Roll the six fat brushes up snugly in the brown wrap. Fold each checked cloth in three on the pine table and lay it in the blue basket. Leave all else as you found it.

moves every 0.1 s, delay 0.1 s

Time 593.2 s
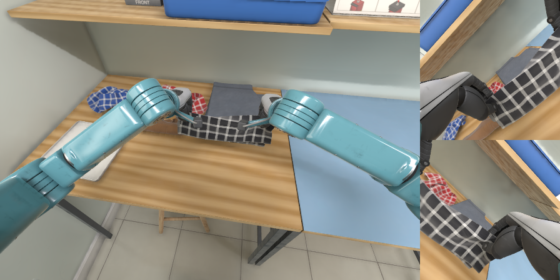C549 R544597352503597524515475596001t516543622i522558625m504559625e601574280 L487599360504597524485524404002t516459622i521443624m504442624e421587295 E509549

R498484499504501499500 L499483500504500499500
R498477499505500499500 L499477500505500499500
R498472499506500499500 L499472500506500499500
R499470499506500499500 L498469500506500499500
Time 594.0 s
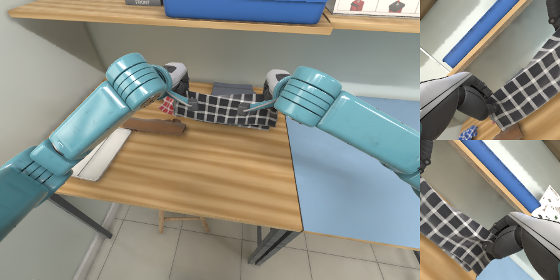C549 R543574351507591540514459590001t516543622i522558625m504559626e601565284 L487575360506591540486541410002t516459622i521443624m504442624e421581300 E509549

R500469500506500499500 L500468499506500499500
R500469500506500499500 L500468499506500499500e501485509
R499472499505500499500 L500471499506500499500
R500475499505500499500 L499475500505500499500
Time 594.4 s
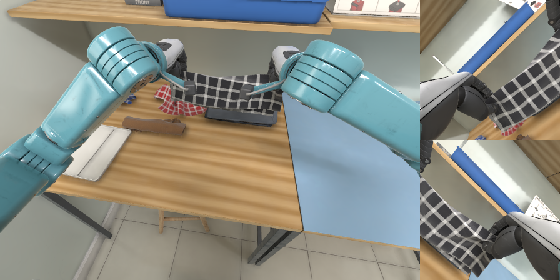C549 R543561352508587548514451586001t516543622i522558625m504559626e600560287 L487561360508587548487549414002t516459622i521443624m504442624e422575304 E509549

R500482500504500499500 L500481500504500499500
R500488500 L500487500
R500494500501500500500 L500494500501500500500
L500498500
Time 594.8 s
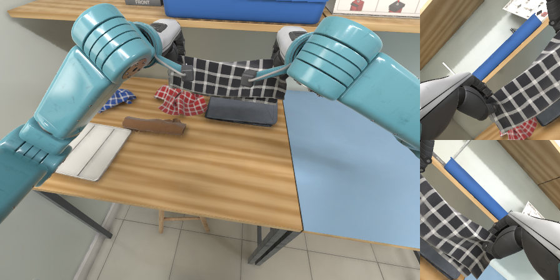C549 R543555352508585551513448584001t516543622i522558625m504559626e600558288 L486555360508585551487552416002t516459622i521443624m504442624e423573305 E509549

hold
hold
hold
R500498499 L500498500
R500494499e496501499 L500494499e504498498
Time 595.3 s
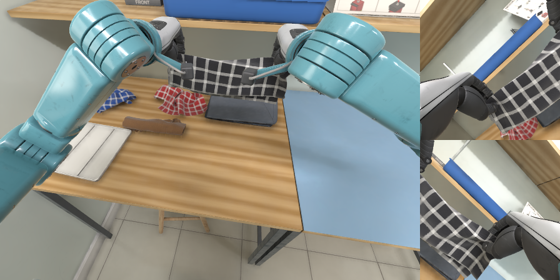C549 R543555351508585551513448584001t516543622i522558625m504559626e600558287 L486555360508585552487552416002t516459622i521443624m504442624e423573306 E509549

R500488499e493500497 L500488499e506495495
R500483499501500500500e492496495 L499483499e507490493
R500479499e491492494 L500480499e507486493
R500476500e490488495 L500476500e507482494
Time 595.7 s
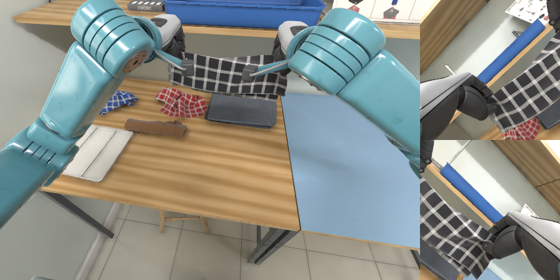C549 R543554354508585552513447584001t516543622i522558625m504559626e597563288 L487554362508585552487552416002t516459622i521443624m504442624e427575306 E509549

R500474500e490485496 L500473500501500500500e507480495
R500475500e492484496 L500474500e506480496
R500479500e494485496 L500479500e504482495
R500481500e494485495 L500481500e504482495
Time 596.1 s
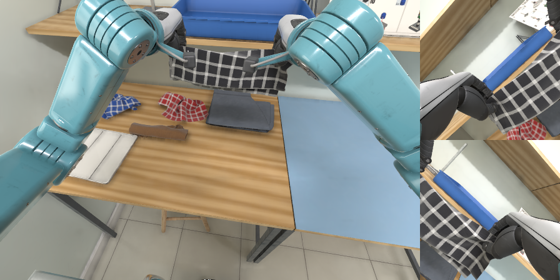C549 R544553357508585552513447584001t516543622i522558625m504559626e594566290 L487553366508585552487553416002t516459622i521443624m504442624e430577307 E509549

R500479500e494484495 L500480500e504481495
R500479500e495483495 L500480500e503481495
R500480500e495484496 L500480500e503481495
R500480500e495484496 L500480500e503481496
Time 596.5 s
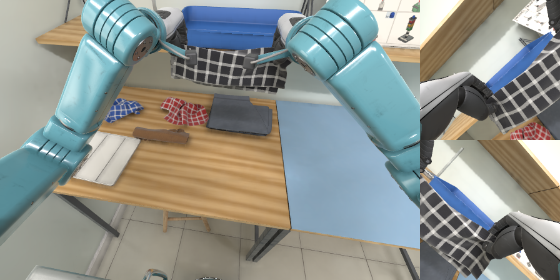C549 R544553360508585552513447584001t516543622i522558625m504559626e592568290 L488553368508585552487553416002t516459622i521443624m504442624e431578308 E509549

R500481500e495484496 L500481500e503482496
R500482500e495485496 L500482500e503482495
R500481500e495484496 L500481500e504481496
R500480500e494483497 L500479500e504481496
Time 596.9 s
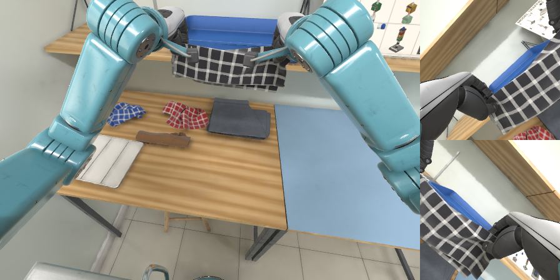C549 R544553362508585552513447584001t516543622i522558625m504559626e590570291 L488553370508585552487553416002t516459622i521443624m504442624e433579308 E509549

R500479501e494483497 L500479500e504481497
R500481501e495484496 L500481501e503482496
R500481500e494484496 L500481501e503482496
R500479500e493484497 L500479500e504481497
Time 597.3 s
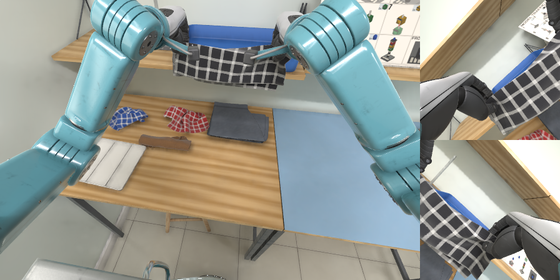C549 R545554363508585552513447584001t516543622i522558625m504559626e588571291 L488553372509585552487553416002t516459622i521443624m504442624e435579308 E509549

R500480500e493485497 L499481500499500500500e504482497
R500481500e493485497 L499482500e505482497
R500482500e492486497 L500482500e505483496
R500485500e492488495 L500484500e505485495
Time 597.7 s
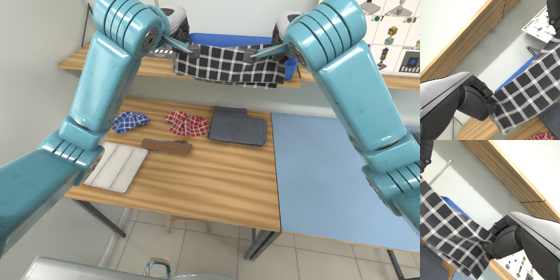C549 R545554365508585552513447584001t516543622i522558625m504559626e585573291 L489554374509585552487552416002t516459622i521443624m504442624e437580308 E509549

R501489501e492492495 L500489500e504489494
Re492499497 L500495501e505496496
R500499500 Le504500499
hold
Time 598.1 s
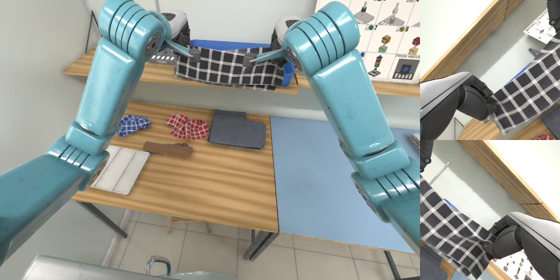C549 R545556366508585552513447584001t516543622i522558625m504559626e583577290 L489556375509585551487552416002t516459622i521443624m504442624e438582307 E509549

hold
hold
L500499499
hold
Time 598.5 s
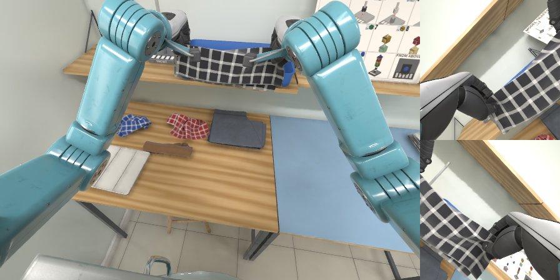C549 R545556366508585552513447584001t516543622i522558625m504559626e583577290 L489556375509585552487552416002t516459622i521443624m504442624e439582307 E509549

E497489
E491465
E484437
E480420
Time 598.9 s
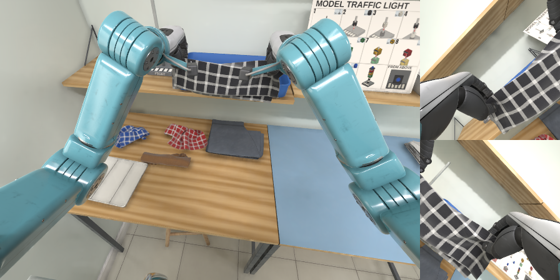C539 R539559366506585552509447584001t516543622i522558625m504559626e580580292 L482559372506585552491552415002t516459622i521443624m504442624e435585302 E506539

E481424
E487448
hold
hold
